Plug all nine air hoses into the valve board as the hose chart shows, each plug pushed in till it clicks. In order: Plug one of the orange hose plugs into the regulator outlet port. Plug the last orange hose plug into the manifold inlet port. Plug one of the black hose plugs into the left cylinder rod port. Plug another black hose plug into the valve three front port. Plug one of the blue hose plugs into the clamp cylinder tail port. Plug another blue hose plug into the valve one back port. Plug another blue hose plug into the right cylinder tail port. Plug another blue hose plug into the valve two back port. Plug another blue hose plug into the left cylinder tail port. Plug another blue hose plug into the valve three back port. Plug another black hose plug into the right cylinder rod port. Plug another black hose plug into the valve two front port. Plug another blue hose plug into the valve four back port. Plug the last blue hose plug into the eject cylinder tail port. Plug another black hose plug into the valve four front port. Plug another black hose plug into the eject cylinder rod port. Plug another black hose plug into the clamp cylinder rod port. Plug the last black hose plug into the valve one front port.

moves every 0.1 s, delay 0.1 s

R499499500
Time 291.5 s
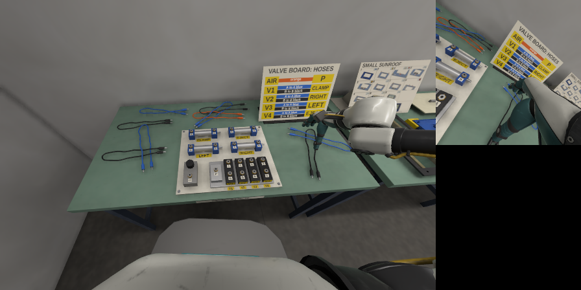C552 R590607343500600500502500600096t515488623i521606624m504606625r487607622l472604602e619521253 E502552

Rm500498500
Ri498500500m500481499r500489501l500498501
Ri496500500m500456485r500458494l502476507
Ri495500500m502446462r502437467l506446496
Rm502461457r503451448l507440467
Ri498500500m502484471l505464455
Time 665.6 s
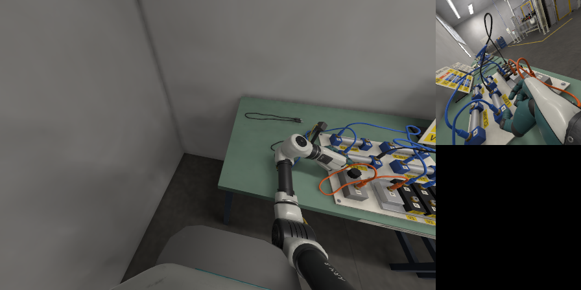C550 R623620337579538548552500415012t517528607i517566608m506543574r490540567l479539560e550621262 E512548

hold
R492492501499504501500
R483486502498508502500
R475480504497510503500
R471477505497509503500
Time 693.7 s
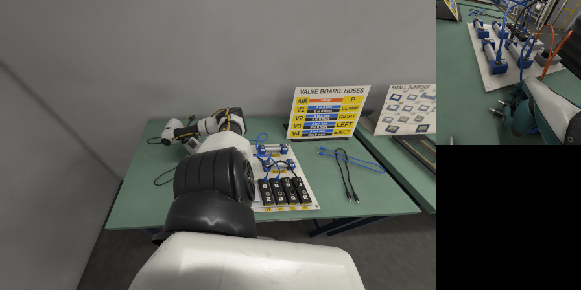C549 R477666378517593532576508435002t518534607i518556609m506544565r490542558l478541553e511584345 E415549

hold
R500498499
hold
R500499499
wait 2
R503495504
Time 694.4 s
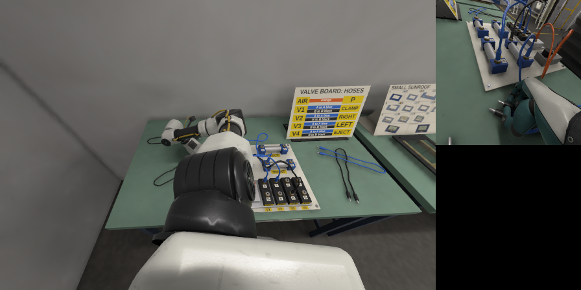C549 R477666378517593532576508435002t518534607i518556609m506544566r490542559l478541553e511585345 E415549

R507491509t500506497i501493496
R510487515500500499500t500509495i502490494m500500499r500500499l500500499
R511486519m500500498r500500498
R512485527r500501498l500501498
R512485532
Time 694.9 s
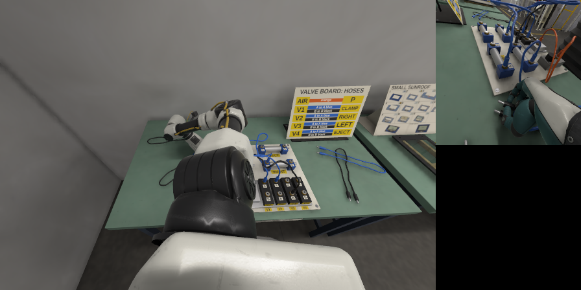C549 R481662385518593532576508435002t518534606i518556609m507544565r490542558l478541553e510577348 E415549

R515488535501500501500
R519491536
R524494533503500500500t501510495i502489494m500501499r500500499
R528496529505501499500t501512493i503487492
R531496528508501498500t501514492i503485491
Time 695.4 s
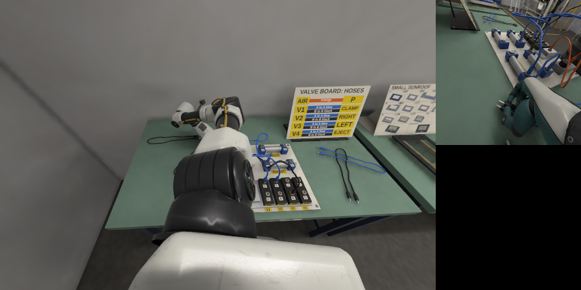C549 R490658404517593533575509435002t518534606i518556609m507545564r490543556l478542551e508577349 E415549

R532495526509501498500t502516491i504484489
R534494522510501497500t502518490i504482488
R536493519510501495500t502519489i504481487
R537495514509501494500
R540497511507501493500t502518490i504482488
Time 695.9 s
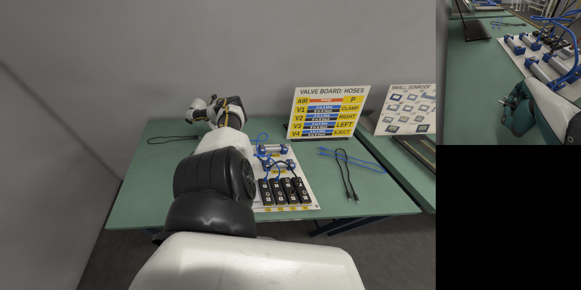C549 R507657419522586546575516435002t518534606i519556609m507545563r490543556l478542551e510576349 E415549

R542497506506501493500t501516491i503484489
R542498502504500494500t501513493i503487492m500500499l500500499
R543498499503500494500t501512493
R542500497503500495500t501509495i502490494
R542501495
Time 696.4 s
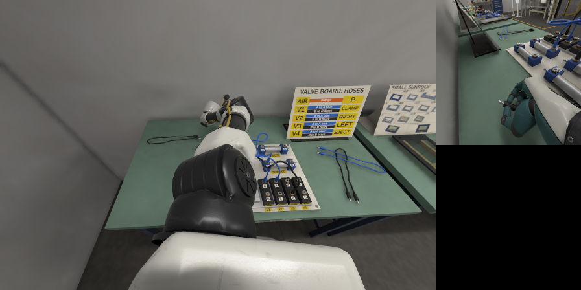C549 R530657424532578554576513436002t518534606i518556609m507545562r490543556l478542550e515576347 E415549

R542502494502500498500
R540503494502500499500
R537505493502499500500t500511494i502488493m500500501l501500501
R531505493502499500500t500509495i502490494
R525505493502499500500
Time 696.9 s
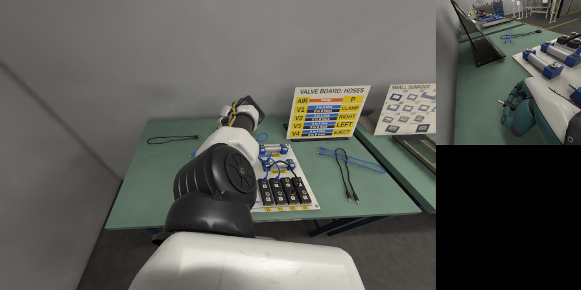C549 R552660423534575557576513437002t518534607i520556609m507545562r490543556l478542550e523575346 E415549

R519503493502499500500t501510495
R513501494
R506499495
hold
hold
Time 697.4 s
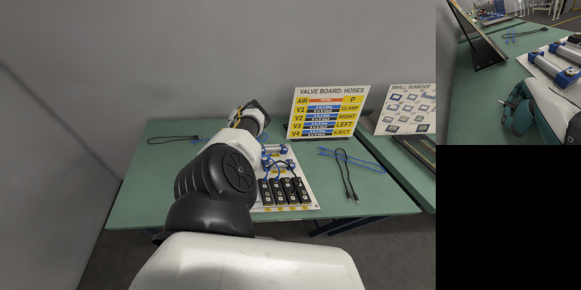C549 R562664421533574559577515438002t518534607i518556609m507545563r490543556l478542551e527577344 E415549

hold
hold
hold
R498494496
R497494496
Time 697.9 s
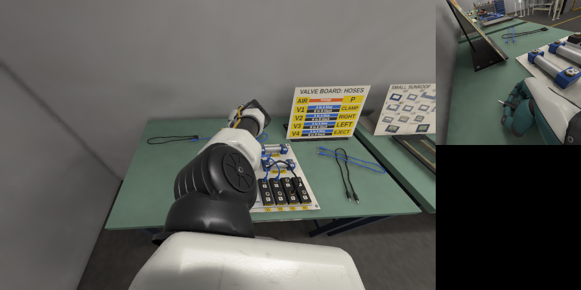C549 R562664421534574559577515438002t518534607i518556609m507545563r490543556l478542551e527577344 E415549

hold
hold
hold
R500490499501500497500
R502483500501501494500
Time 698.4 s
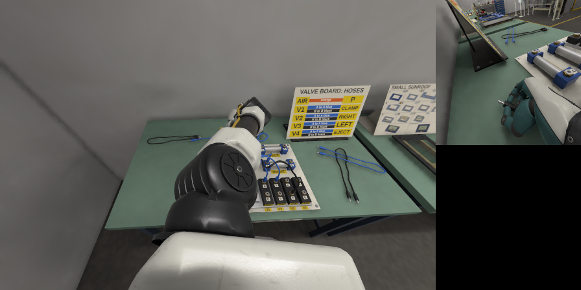C549 R562663421534573559577514438002t518534607i518556609m507545563r490543556l478542551e527575344 E415549

R502476502502501491500t501508496i502491495
R503470503503502489500
R503464504503502486500
R504460504504502483500i501492495
R504459502506501481500i501491495
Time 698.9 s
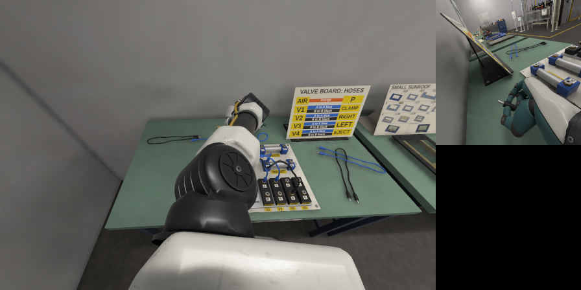C549 R564649424549562560577501436002t518534607i519556609m507545563r490543556l478542551e525573346 E415549

R505458501507500480500t501510495i502490494
R504458501507499479500t501511494i503489493
R503459500507498479500t501512493i503487492
R502460500508497479500t501514492i499486490
R502460500508496480500t502515491i498485489
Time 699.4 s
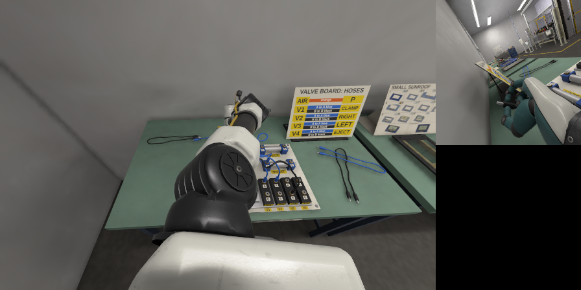C549 R567628427567533567574481436002t517534607i520556609m507545563r490543556l478542551e525573346 E415549

R502461500507495481500i503485491
R500461500507495481500t502513493i503487492
R499466499506496484500t502511494i502488493
R498471498505497487500t501510495i502490494
R498476498504497489500t501509496m500500499
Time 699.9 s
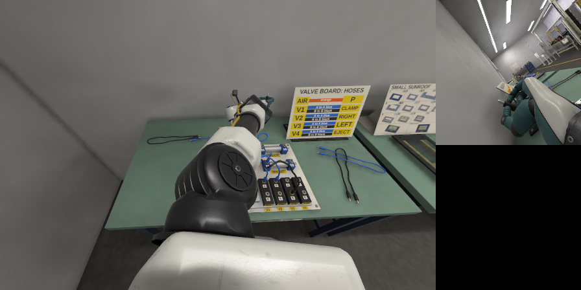C549 R568609430567502574570465438002t518534607i519556609m507545563r490543556l478542551e527574345 E415549

R498482497503498492500t501507497i501492496
R499489496
R499493495i502492495
hold
hold
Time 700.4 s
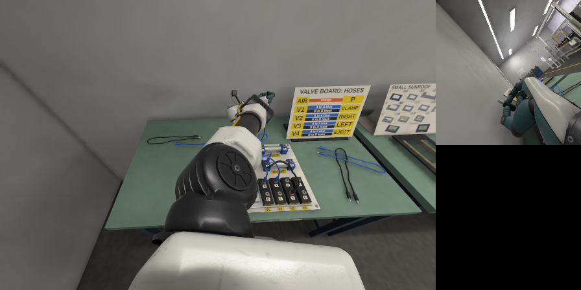C549 R568604430565494576568461438002t518533607i519556609m507545562r490543556l478542551e528573344 E415549

hold
hold
hold
hold
hold
hold
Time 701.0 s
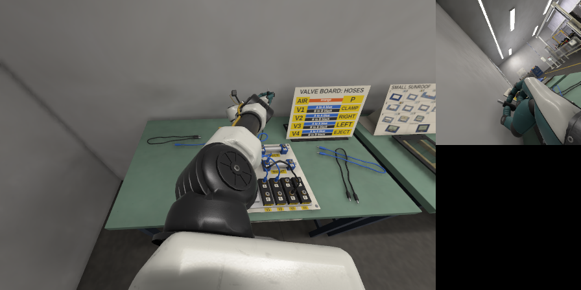C549 R568604430565494576568461438002t518533607i519556609m507545562r490543556l478542551e528573344 E415549

hold
R499489498501499498500t501508496i501491495m500500501
R500483500502499496500t501509495i501490494
R500477502503498494500
R500472502504498492500t500510495
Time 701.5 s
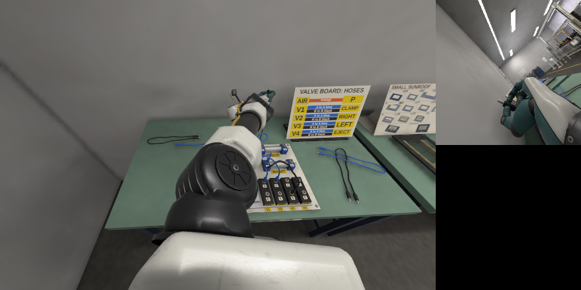C549 R568601431564491576568460438002t519533607i519556609m507545563r490543556l478542551e528572345 E415549

R497465504504498489500
R494461504504498487500
R487460504504497485500
R480462504504495484500
R473468503503495486500t501511495i502489494
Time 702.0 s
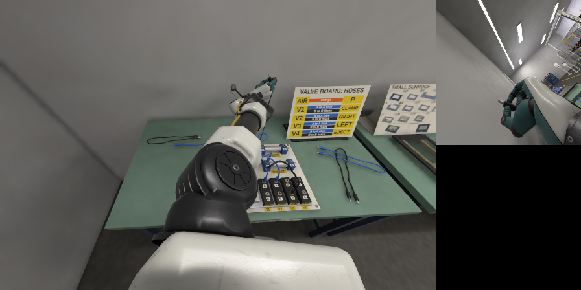C549 R566584435557473577561451438002t518534607i518556609m507545563r490543556l478542551e528572345 E415549

R466473503502494487500t501510495i502490494
R461479502502494488500
R460485500502494490500i502489493
R459489498503493493500
R458492497503493495500t502513494i503487492
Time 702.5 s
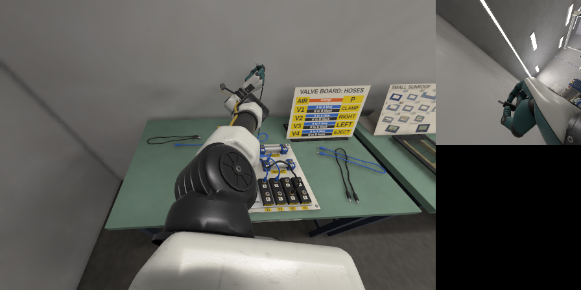C549 R548573439541458581554440441002t518534607i518556609m507545563r490543556l478542551e524573346 E415549

R457494495504494498500t501512494i502488493m500500499
R457496494504494500500t501511494i502489493
R459497493504494501500t501513493i501487491
R462496493504495501500t503515491i496486490
R468495493503496502500t504517490i498484489m500500501
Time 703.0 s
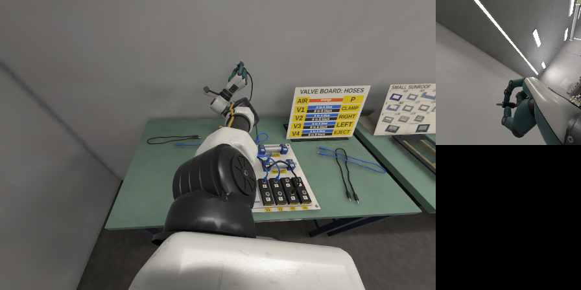C549 R525572438531452582559443443002t516534607i524555609m507545562r490543556l478542551e518578346 E415549

R474495494503497502500t504518489i503483488
R480495494t503517490i504483489
R486496494502499501500t503514492i503486491
R492495495t502513493i503487492m500500499
Rt501509495i502490494l500500499
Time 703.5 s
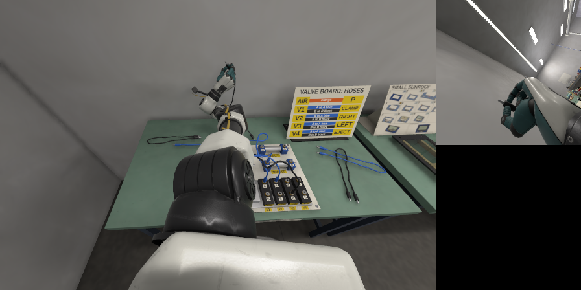C549 R512571437530449581563447443002t518534606i518556609m507545563r490543556l478542551e511582346 E415549

hold
hold
hold
hold
R500497495
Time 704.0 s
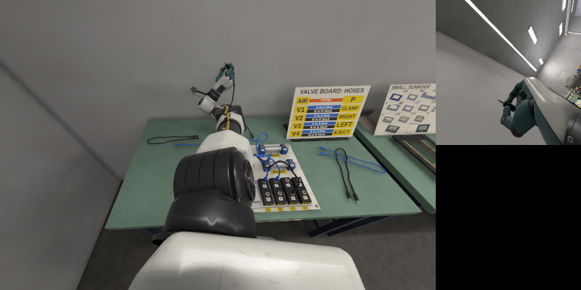C549 R511571437529448580564448443002t519534606i518556609m507545562r490543556l478542550e510583346 E415549

hold
hold
hold
R499497496
hold
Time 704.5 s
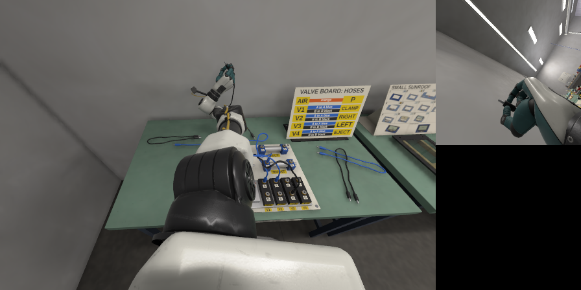C549 R512571437529448580564448443002t519534606i518556609m507545562r490543556l478542550e510583346 E415549

hold
hold
hold
hold
hold
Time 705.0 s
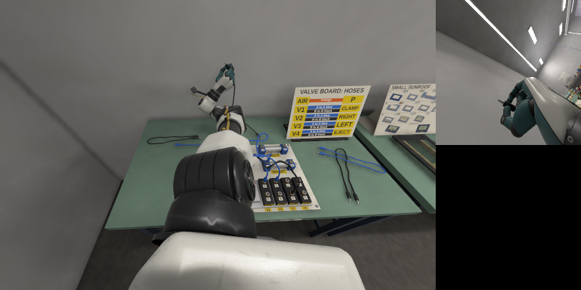C549 R511571437529448580564448443002t519534606i518556609m507545562r490543556l478542550e510583346 E415549

hold
hold
hold
hold
hold
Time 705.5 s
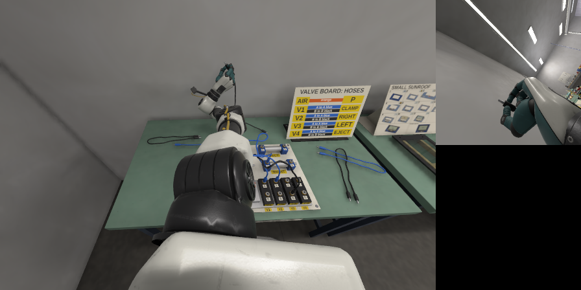C549 R511571437529448580564448443002t519534606i518556609m507545562r490543556l478542550e510583346 E415549

hold
hold
hold
hold
hold
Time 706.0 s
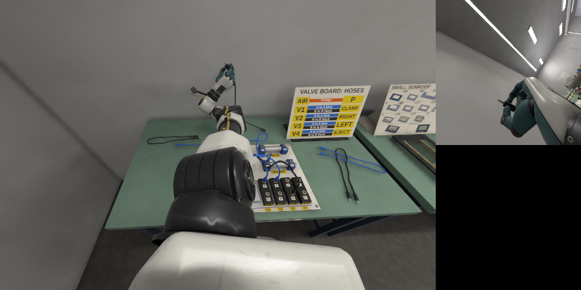C549 R511571437529448580564448443002t519534606i518556609m507545562r490543556l478542550e510583346 E415549

hold
hold
hold
hold
hold
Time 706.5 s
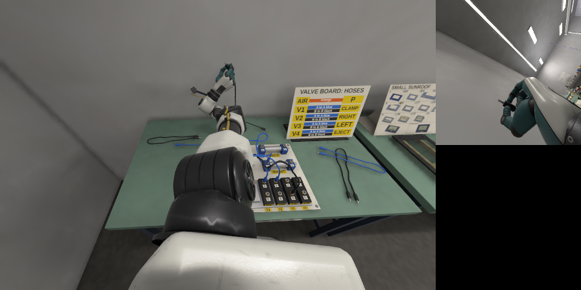C549 R511571437529448580564448443002t519534606i518556609m507545562r490543556l478542550e510583346 E415549

hold
hold
Rt500509496m500500501l500500501
hold
hold
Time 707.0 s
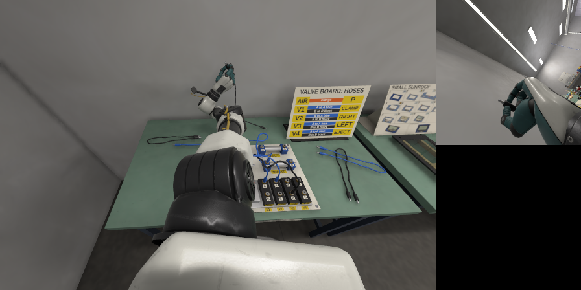C549 R511571437529448580564448443002t519534606i518556609m507545562r490543556l478542550e510583346 E415549

hold
hold
hold
hold
hold
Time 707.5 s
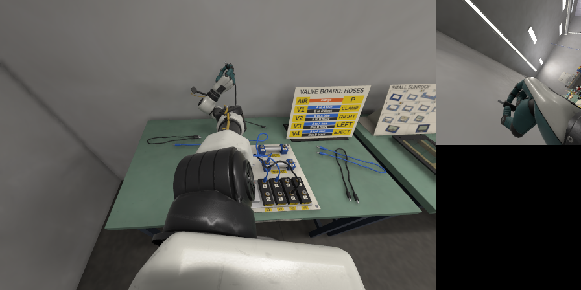C549 R511571437529448580564448443002t518534607i518556609m507545563r490543556l478542551e510583346 E415549

hold
hold
hold
hold
hold
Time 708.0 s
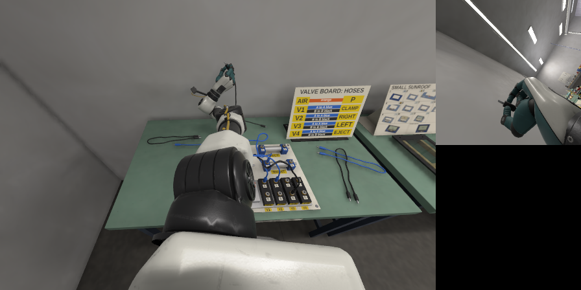C549 R511571437529448580564448443002t518534607i518556609m507545563r490543556l478542551e510583346 E415549

hold
hold
hold
hold
hold
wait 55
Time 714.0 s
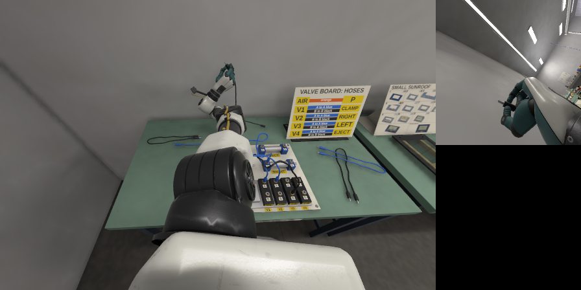C549 R511571437529448580564448443002t518534607i518556609m507545563r490543556l478542551e510583346 E415549

hold
hold
hold
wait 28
R504501499497500502500
R509506502494500504500
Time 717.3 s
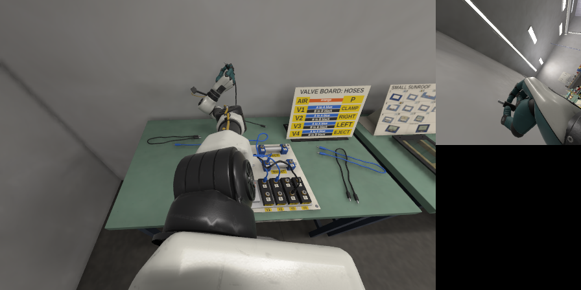C549 R511571437529448580564448443002t518534607i518556609m507545563r490543556l478542551e510583346 E415549

R513510504492500506500
R516514506490501507500
R520520508488501509500t500510495i502488492
R524526508486502512500t501512494i503487491
R526529507486502513500t501510495i501488492
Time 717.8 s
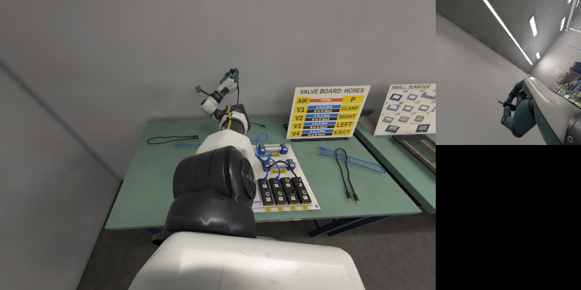C549 R519580442535466587569447451002t518534607i520556609m507545563r490543556l478542551e513582346 E415549

R527530505486503514500t502512494i500487492
R527531501486504514500t502514493i503485490
R527532499487504515500t502516491i504484488
R528531496488505516500t502518490i504482487
R528530494489506516500t502519489i504481486
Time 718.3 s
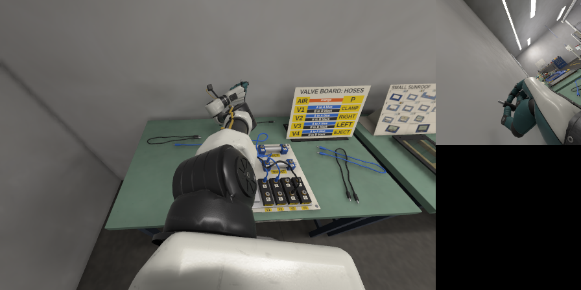C549 R535600446544498590580455460002t517534607i519556609m507545563r490543556l478542551e517580345 E415549

R527530491491507517500
R527531488492509518500
R526531485493509518500
R524531482493510518500
R522532480493510519500
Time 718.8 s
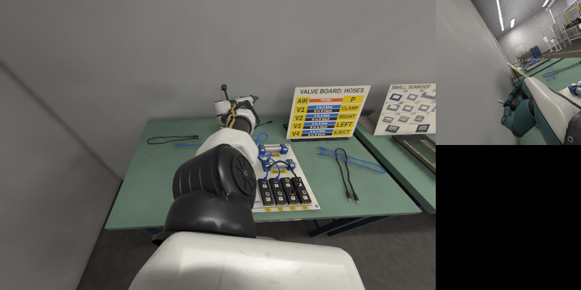C549 R552622441552530580585477453002t517534607i519556609m507545563r490543556l478542551e521578345 E415549

R519533479494510519500
R515534478493508519500
R511536476492506518500
R506536476491503516500
R502536476489499514500
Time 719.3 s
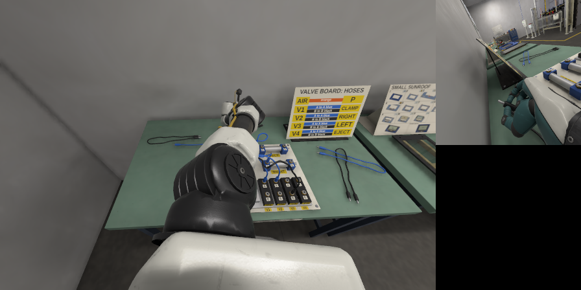C549 R560642433549555568582497443002t517534607i519556609m507545563r490543556l478542551e523575346 E415549

R500535476487494511500
R498531477487491508500
R497526478488490506500t503518490i504482487
R497519481489490504500t502515492i503484489m500500499
R497513484491491502500t502514493i503485490
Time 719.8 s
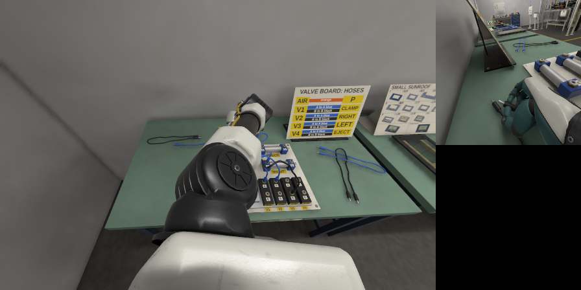C549 R560662421531576557588501452002t517534607i519556609m507545563r490543556l478542551e528572345 E415549

R498508487494494501500t501509495i502489493l500500499
R498502492497497501500
Rl501500500
Rt501509496
hold
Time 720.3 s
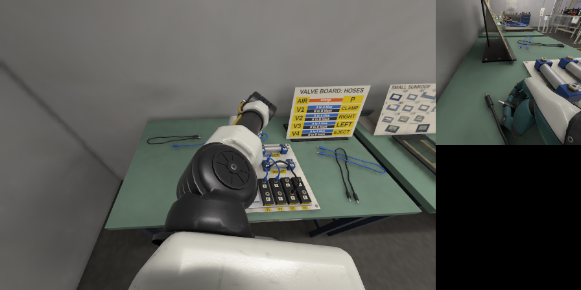C549 R559668416523582552592499461002t518534607i519556609m507545562r490543556l478542550e530571345 E415549

hold
hold
R499496499
R499496500
hold
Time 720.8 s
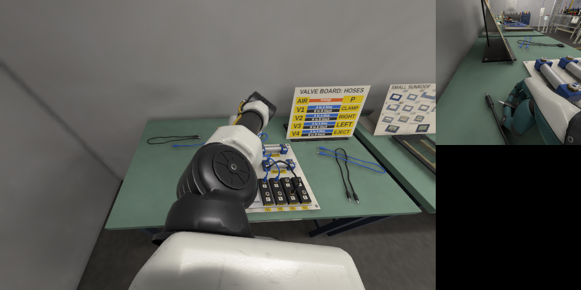C549 R559668416523582552592499460002t518534607i519556609m507545562r490543556l478542551e530571345 E415549

hold
hold
hold
hold
hold
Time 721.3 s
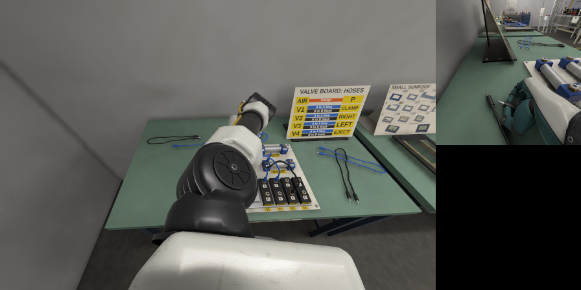C549 R559667417523582552592499460002t518534607i519556609m507545562r490543556l478542551e530571344 E415549

hold
hold
Rt501508496i501491494
Rt501503499i501496498
Rt500499500i500501500
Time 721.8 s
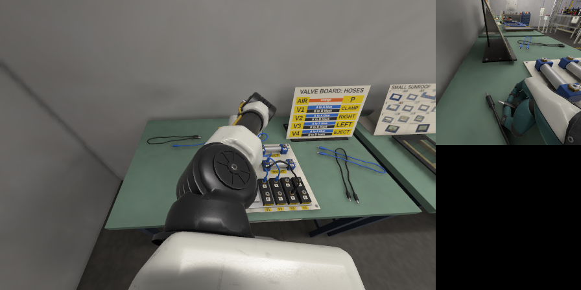C549 R559667417523582552592499460002t518534607i518556609m507545562r490543556l478542551e530571344 E415549

Rt500497500i500503500
Rt500495500i500505500
Rt498487500i498515499m500499504r500499504l500499503
Rt498490500m500499506
Rt499495500m500500506r500497504l501498505
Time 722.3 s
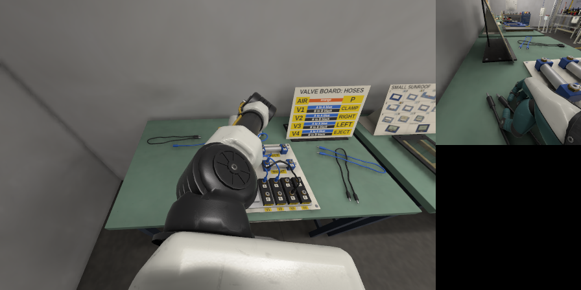C549 R559668417523582552592499460013t517526607i518564609m507545563r490543557l478542551e530571344 E415549

Rt500500499m500500506r500499505l500499503
Rm500500505r500499505
Rm500499505r500500504l500500502
hold
R498496498
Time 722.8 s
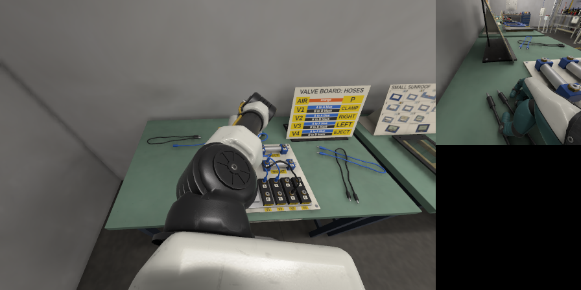C549 R559668417523582552592499460022t516522606i517572608m507544573r490540565l478540556e530571344 E415549

R498494498r500500501l500500502
R499493498
R499492499
R499492498l501499501
R499493498
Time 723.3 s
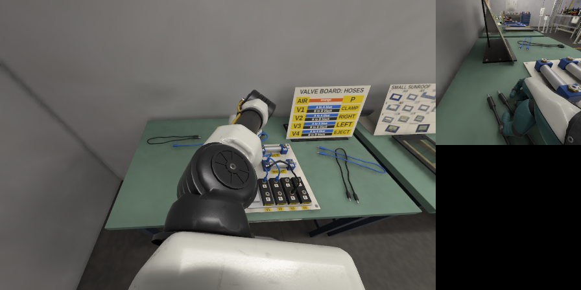C549 R559666417523582552592499460021t516522606i517572608m507543574r490540566l478540559e529569345 E415549

hold
hold
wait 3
R499496497
hold
hold
